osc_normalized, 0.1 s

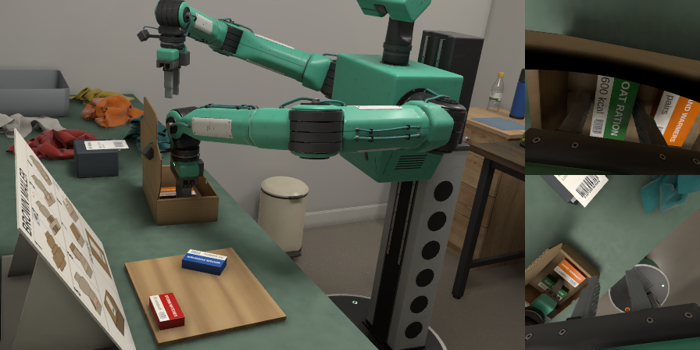R 618 -201 1061, -2 0 -100, -52 -86 1, 36. L 633 58 839, 0 0 -100, 0 -100 0, 58. Base. Camera 899 1267 1395, -34 -87 -35, -94 33 8

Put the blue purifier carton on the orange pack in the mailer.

[0.000, 0.000, 0.000, 0.000, 0.000, 0.000, 0.34, 0.003, 0.003, 0.065, 0.000, 0.000, 0.000, -0.06, 0.000, 0.000, 0.000]
